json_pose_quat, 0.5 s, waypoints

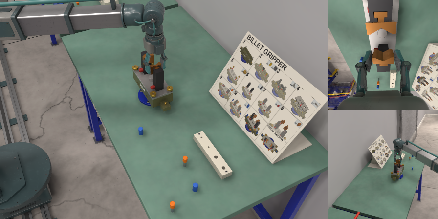R 714 -400 182, 0 -1 -100, 100 -2 0, 51. Base. Camera 273 -1321 1027, 32 61 -73, 89 -46 0
{"arm": {"position": [0.714, -0.400, 0.182], "rotation": [0.005, 0.713, 0.701, -0.005], "gripper": 0.051}, "base": [0.000, 0.000, 0.000]}

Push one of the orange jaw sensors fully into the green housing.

{"arm": {"position": [0.706, -0.421, 0.233], "rotation": [0.010, 0.758, 0.652, -0.006]}}
